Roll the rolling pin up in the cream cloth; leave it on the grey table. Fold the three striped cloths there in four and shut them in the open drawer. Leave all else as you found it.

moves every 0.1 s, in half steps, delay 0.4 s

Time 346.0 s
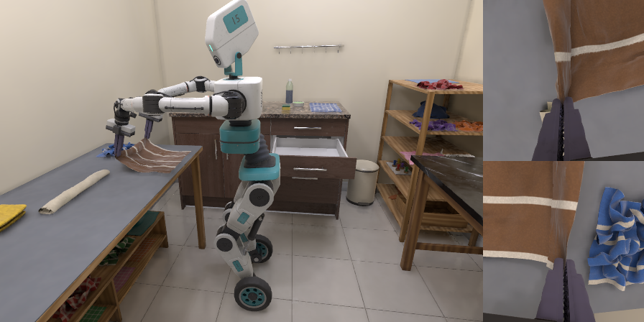C521 R349619679469595505406469515003e435544712 L337619599470595505594531484003e410546542

hold
R514494498498500493500 L515494497499500494500
R532486498497500488500 L532486495499500489500
R545482495498500483500 L545482495498500483500
R552484493496500479500 L552484495496500479500
R553488494496500476500 L554488497495500478500
R557492496496500476500 L557492496496500476500
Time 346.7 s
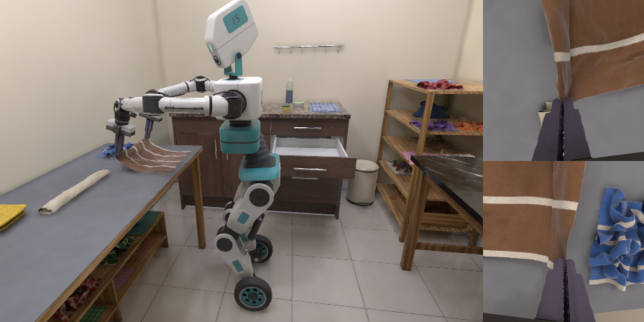C521 R350619679470595505406469515003e435544712 L337618599470595505594530484003e410546542

R559494496497500478500 L561494497496500476500e500492503
R562496496497500478500 L562496496496500476500e501494498
R562502496496500479500 L562502496497500478500e498498499
R562510498496500479500 L562510496496500479500
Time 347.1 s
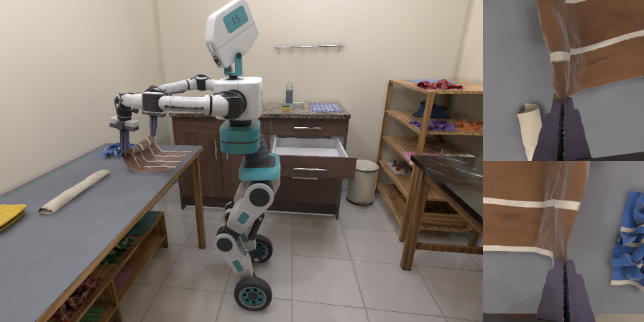C521 R361615678485599502402485516003e436541713 L348615597485599502598515484003e410544541

R562518496496500479500 L564518497496500482500
R559522496496500482500 L561522497496500482500
R557530499498500483500 L557530496496500482500
R552538498497500485500 L551538500498500483500
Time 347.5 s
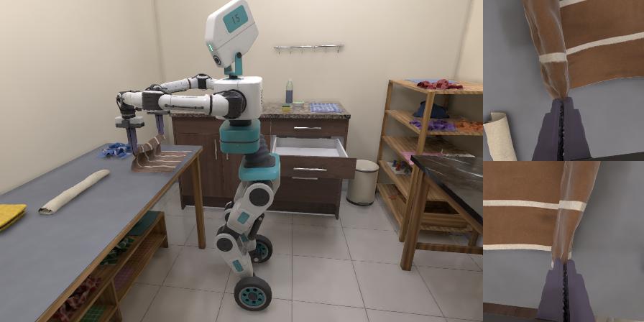C521 R373614677500600500401499516003e438541716 L360614597500600500599500484003e410543540

R547544499497500488500 L546544500500500487500
R541546499499500492500 L541546499499500492500
R536546500 L537546499e500516490
R530544501502500501500 L531544499500500503500
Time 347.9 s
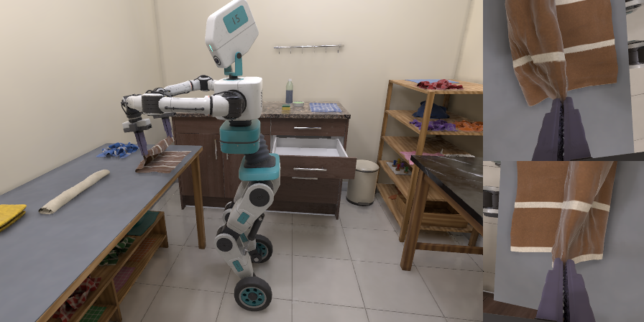C521 R388619676515599498402515516003e440544719 L375619596515599497598485484003e410546538

R523540500501500506500 L523538500501500506500
R516534500501500508500 L516536500502500507500
R510530500501500511500 L507528501503500510500
R503522500502500514500 L503522500503500515500
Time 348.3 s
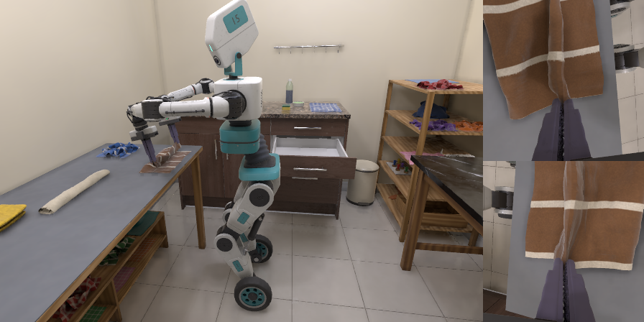C521 R397629676521598497404522516003e442548722 L384629596521598496596478484003e410551536

R500516500502500517500 L500518500504500518500
R500514500502500517500 L500516500504500518500
R500512500503500515500e513496513 L500512500502500514500
R499512502503500512500e510494510 L498514499501500511500
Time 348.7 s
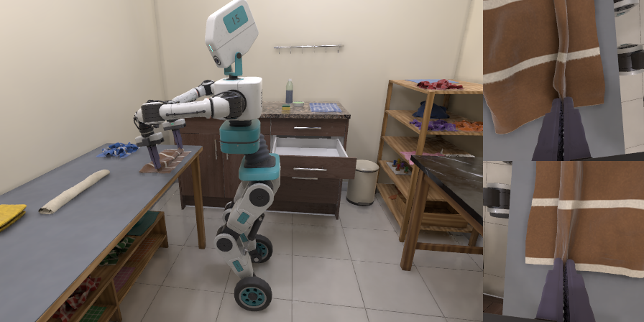C521 R401637676515599498403515516003e446551725 L388637596516599497597484484003e411553532

hold
hold
hold
hold
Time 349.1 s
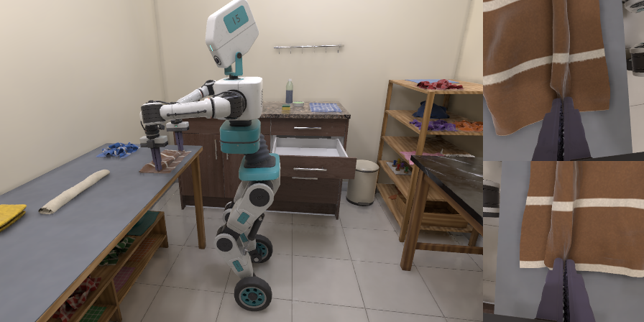C521 R401640676503600500401503516003e449551728 L388639596503600500599497484003e412553528

R501496498499500492500 L501498498498500493500
R501492498496500482500 L502494497496500482500
R503490500495500473500 L504490498494500472500
R504486501495500468500 L506486499495500468500
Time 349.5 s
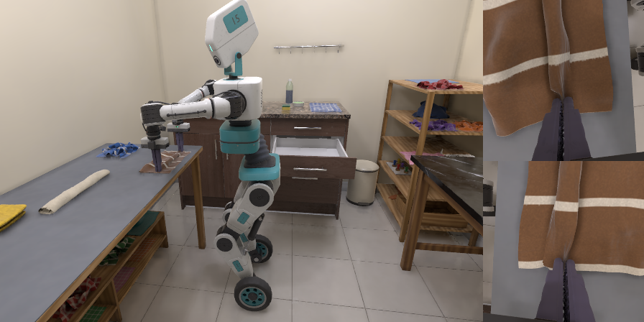C521 R401641676500600500401500516003e449551729 L388640596500600500599500484003e412553527

R503484500494500465500 L506486499495500468500e491504544
R504486498495500468500 L504486498495500468500
R504490498497500475500 L503488500494500475500
R503494500498500483500 L504494501497500485500
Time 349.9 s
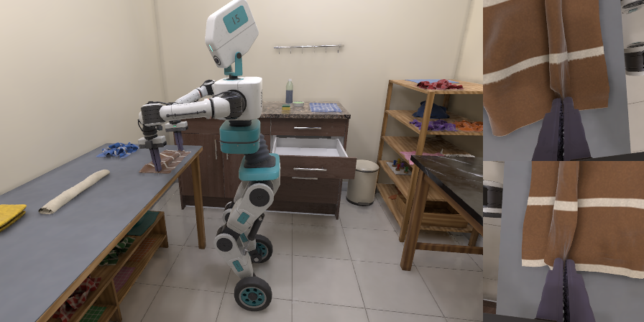C521 R401639676512599498402512516003e446551726 L389639595513599498598487484003e411554531

R500500500 L503500500498500493500
R498506499 L500506500500500497500
R497512500500500500500 L498512499
R496516502 L497516500
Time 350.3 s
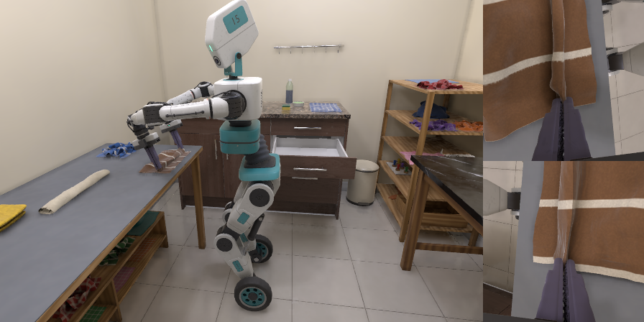C521 R402636676535594494408535515003e439553719 L390636595535593494592464485003e410556540

R497516500 L497516500
R497514500 L500514500
R499508502501500506500 L498510499501500506500
R499504502503500512500 L497506500503500512500
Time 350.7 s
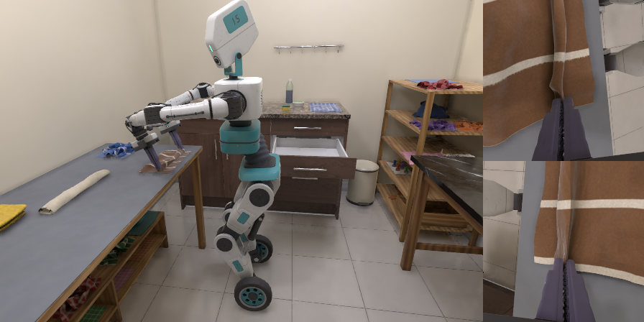C521 R402637676538592494409538515003e438554717 L390637595538592493591461485003e410558542

R499504502504500521500 L497504500504500521500
R497504500505500527500 L496506499505500527500
R499504502505500529500 L496506499505498529500
R499504502505500529500 L498504499505498529500e507474459
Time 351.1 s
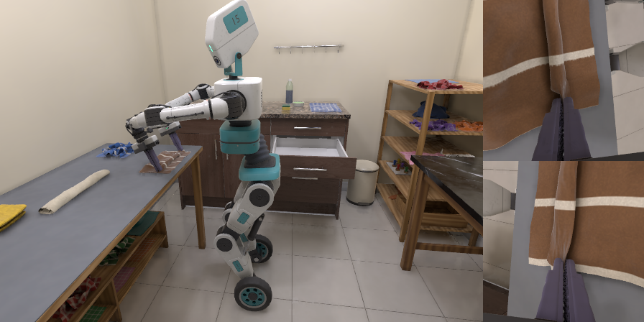C521 R401640676537593494408537515003e438555717 L390640595537593494591462485003e410559542

R497502500504500524500e524486524 L498504499505500527500
R498502499504500518500 L498502499502500520500
R498500499501500511500 L498502499503500510500
hold
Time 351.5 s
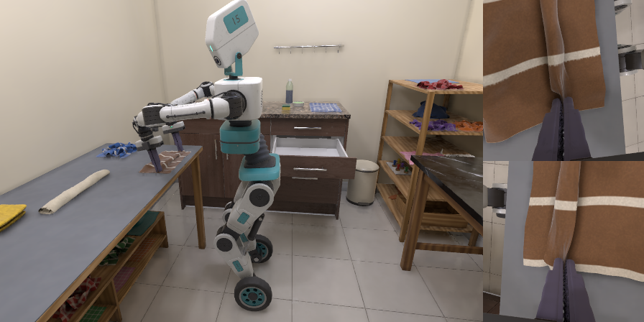C521 R401641676519598497403519516003e444553723 L389640595520598497597480484003e411556534

R500500500498500499500
hold
hold
R500504500501500506500 L500504500499500507500
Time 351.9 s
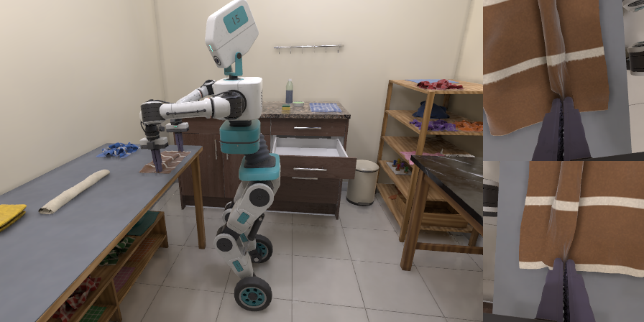C521 R401641676504600500401504516003e448551727 L389641595505600499599495484003e412552529

R500506500503500510507 L500506500501500511510
R502506501502500507500 L500506500501500508507
hold
R503504500500500500500
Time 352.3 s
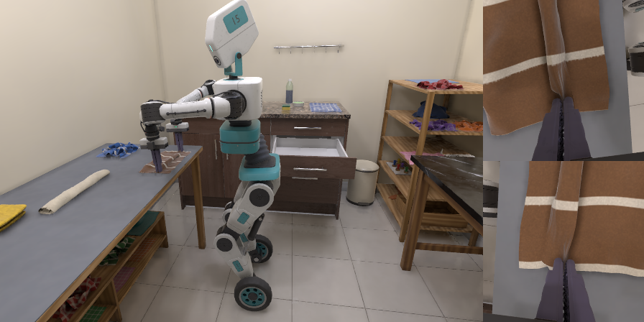C521 R401641676505600499401505516003e448551727 L389641595505600500599495484003e412552528

hold
L500506500500500500497
hold
hold
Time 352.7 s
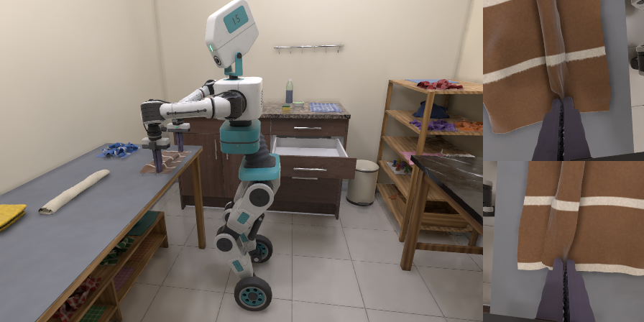C521 R401641676500600500401500516008e449551729 L389641595500600500599500484006e412552527

hold
hold
hold
hold
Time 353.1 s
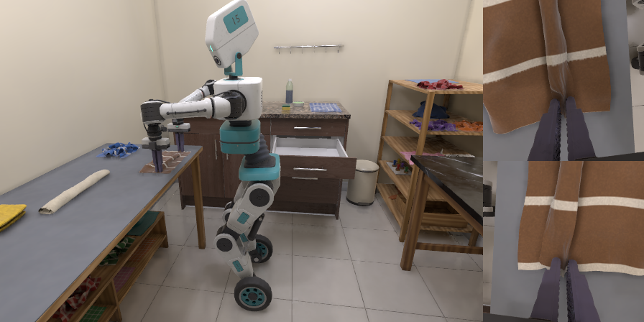C521 R401641676499600500401499516009e449551729 L389641595499600500599501484008e412552527

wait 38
R502504501500500500506 L503506500501500498509
R503504500 L506506499
R506504499501500498512 L507506498498500499517
R507504501 L510506497
R507504501498500499512 L511506499500500497525
R507504501 L507506498
R507504501501500498505 L507506498500500500508
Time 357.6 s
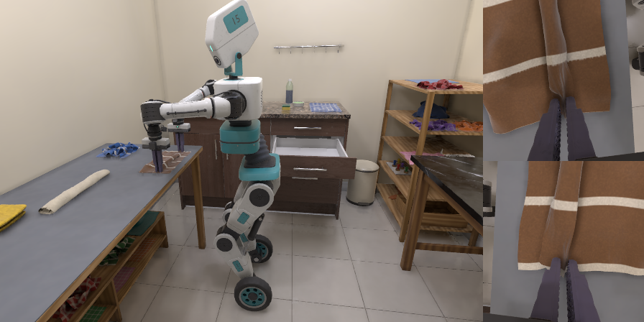C521 R401641676499600500401499516009e450551729 L389641595499600500599501484009e412552527

R507504501 L511506496
R508504499500500500504 L509506495501500498506
R508504499 L511506496500500497500
R508504499 L511506496498500499504
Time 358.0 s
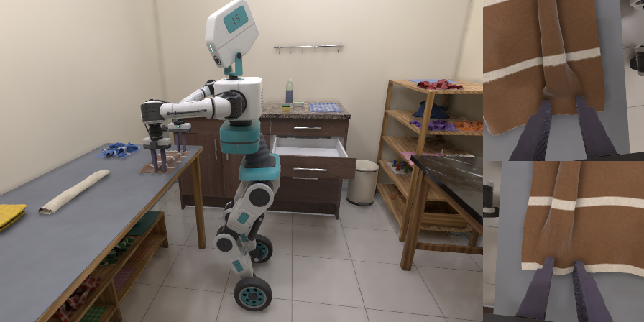C521 R402641676499600499401499516026e450551729 L391641595499600500599501484033e413552526

R507504501 L511506496
R509504502501500498503 L511506496
R507504501 L511504496
R507504501 L511504496
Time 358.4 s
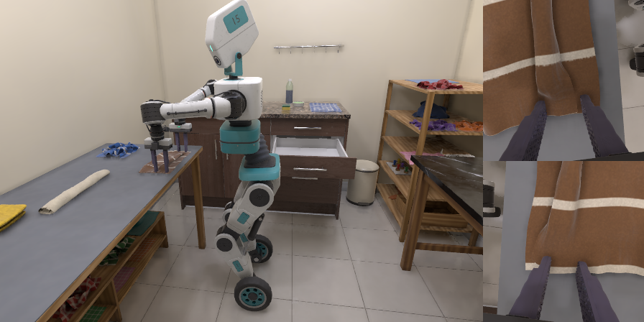C521 R404641676499600500401499516035e451551730 L393641595499600500599501484051e413552525

R507504501 L510504497
R507504501 L508504499
R506496499 L507494498
R503484500 L506484499
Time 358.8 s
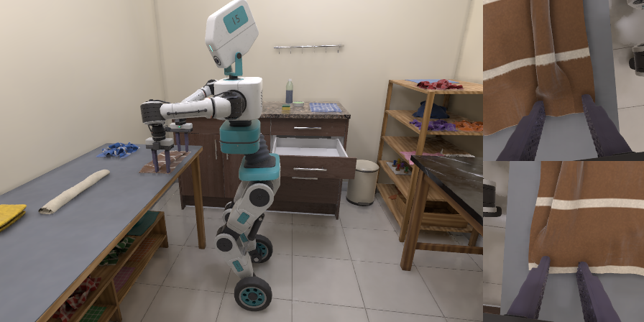C521 R404641676499600500401499516037e451551730 L394641594498600500599502484051e413551525

R500470500 L502468501
R500458500 L500456500
R500450500 L500450500
R500448500e504470501 L502448501
